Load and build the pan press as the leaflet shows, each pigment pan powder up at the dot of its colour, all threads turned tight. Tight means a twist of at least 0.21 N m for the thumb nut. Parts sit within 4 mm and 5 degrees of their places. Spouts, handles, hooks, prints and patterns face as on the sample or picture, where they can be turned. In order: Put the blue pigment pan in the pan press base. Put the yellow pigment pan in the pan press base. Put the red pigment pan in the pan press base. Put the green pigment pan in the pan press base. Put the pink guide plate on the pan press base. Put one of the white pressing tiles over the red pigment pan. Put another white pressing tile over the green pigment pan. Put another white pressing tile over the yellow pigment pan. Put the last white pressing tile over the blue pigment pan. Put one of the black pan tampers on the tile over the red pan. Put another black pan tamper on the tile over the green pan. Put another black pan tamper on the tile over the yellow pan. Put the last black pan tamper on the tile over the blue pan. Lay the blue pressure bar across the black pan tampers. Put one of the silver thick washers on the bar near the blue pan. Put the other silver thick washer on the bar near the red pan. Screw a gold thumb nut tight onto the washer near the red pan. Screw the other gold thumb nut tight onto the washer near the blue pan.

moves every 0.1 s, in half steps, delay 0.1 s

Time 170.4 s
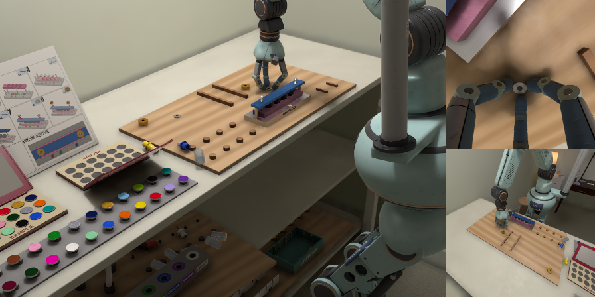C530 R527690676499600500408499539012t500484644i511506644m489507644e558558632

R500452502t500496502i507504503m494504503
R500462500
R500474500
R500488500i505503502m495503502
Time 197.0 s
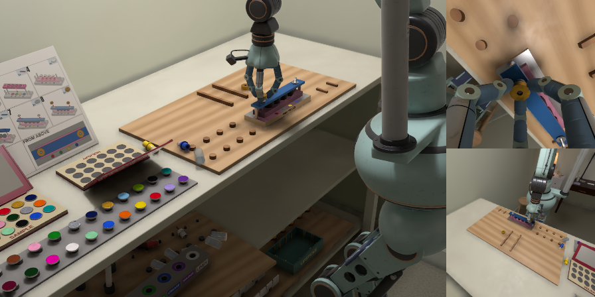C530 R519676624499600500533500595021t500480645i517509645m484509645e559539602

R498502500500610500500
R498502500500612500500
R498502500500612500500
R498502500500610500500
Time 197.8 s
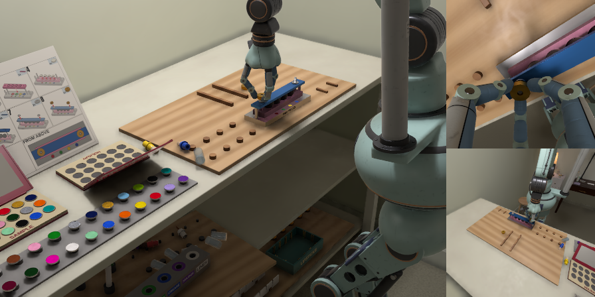C530 R519676624499600500597501474021t500481645i517509645m484509645e559539602

hold
R498502500500498500500t500508496i491495496m509492495
R498502500500492500500t500503499i497498499m503497499
R500502502500478500500t500499500i501500500m499501500
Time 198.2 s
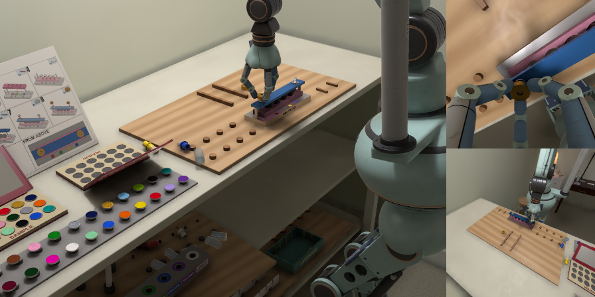C530 R519676624499600500597501474022t500481645i517509645m484509645e559539602

R500502502500464500500t500498500i502501500m498501500
R500504500500436500500t500498500
R500502500500408500500
R500500500500394500500
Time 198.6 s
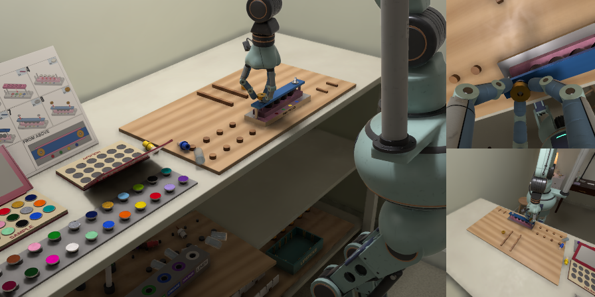C530 R519676624499600500600501503026t500478645i518510645m481510645e559539602

R500500500500394500500
R500500500500392500500
R500500500500392500500i501500500m499501500
R500500500500392500500
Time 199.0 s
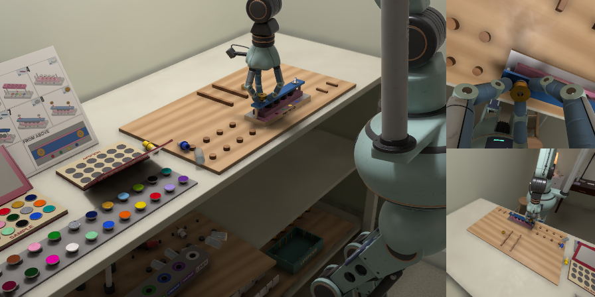C530 R519676624499600500560501580027t500478645i519511645m481510645e559539602

R500500500500394500500
R500500500500394500500t500499501i501501501m499501501
R500500500500392500500t500498501i501501501m499501501
R500500500500392500500
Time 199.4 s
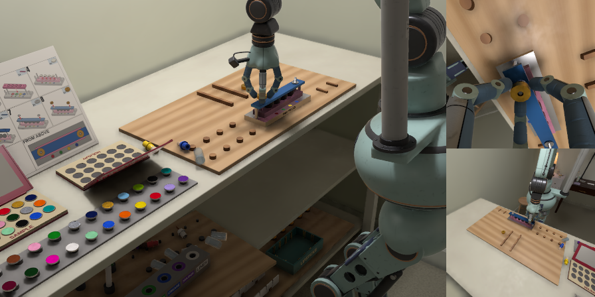C530 R519676624499600500485500599029t500477646i520511646m480511646e559539602

R500500500500394500500i501501500
R500500500500394500500t500499500m499501500
R500500500500392500500
R500500500500392500500
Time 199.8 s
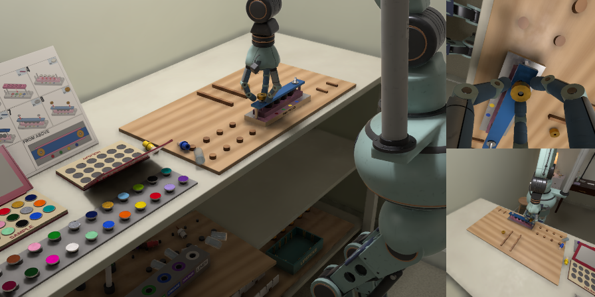C530 R519676624499600500419500559032t500476646i521512646m479512646e559539602

R500500500500392500500
R500500500500392500500
R500500500500392500500
R500500500500392500500
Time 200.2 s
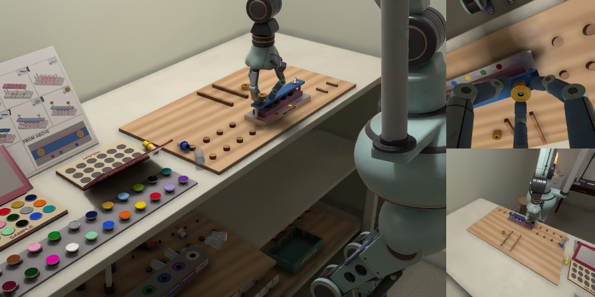C530 R519676624499600500402499482033t500476646i521512646m479512646e559539602

R500500500500394500500
R500500500500394500500
R500500500500394500500
R500500500502392500500
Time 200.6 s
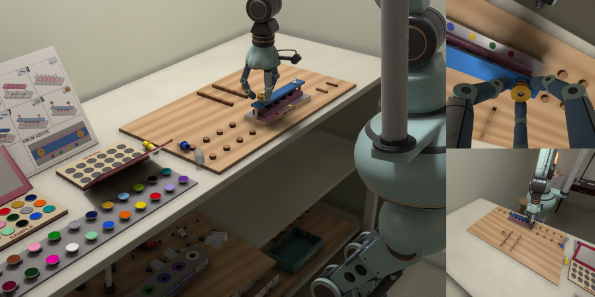C530 R519676624499600500436499423033t500476646i521512646m479512646e559539602

R500500500502392500500
R500500500500392500500
R500500500500392500500
R500500500500392500500
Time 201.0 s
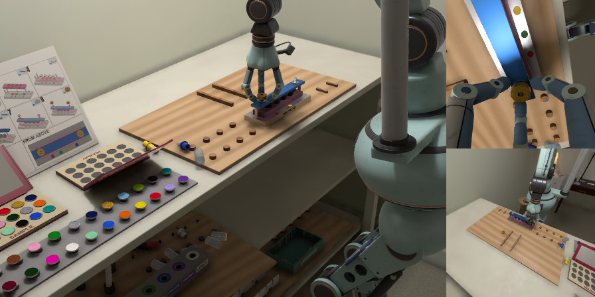C530 R519676624499600500521500402033t500476646i521512646m479512646e559539602

R500500500500402500500
R500500500500438500500
R500500500500476500500
hold
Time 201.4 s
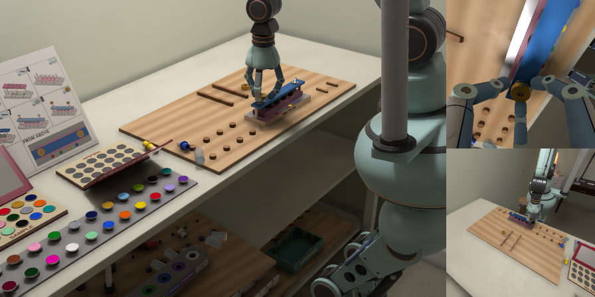C530 R519676624499600500569500428033t500476646i521512646m479512646e559539602

hold
R500496500500496500500t500505500i496497500m504497500
R498494500500490500500t500501500i499499500m501499500
Rt500504499i494497498m506497498
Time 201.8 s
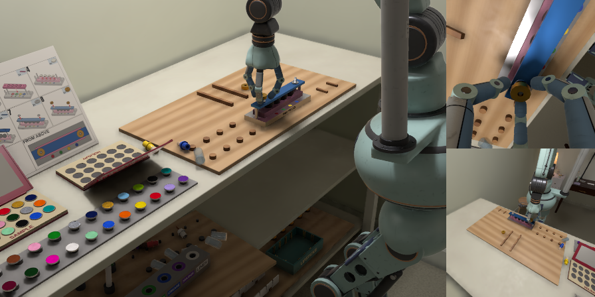C530 R519676624499600500573500431029t500478646i520511646m480511646e560539602

R500498500500504500500t500504500i496498500m504498500
R500500500500546500500
R500500500500588500500t500499500i501500500m499501500
R500500500500608500500t500502499i496498498m503498498
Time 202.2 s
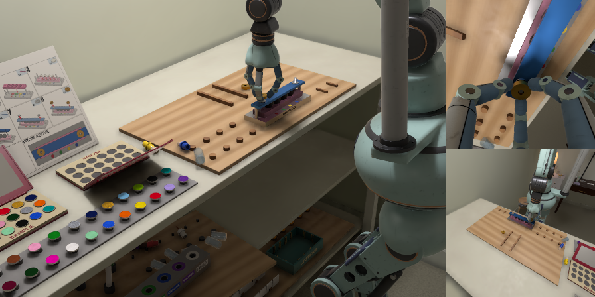C530 R519675624499600500557500418024t500480647i518510647m483510647e560538602

R500502500500612500500t500506497i491497496m507495496
R500502500500612500500t500507497i489495495m509494496
R500500500500612500500
R498500500500612500500
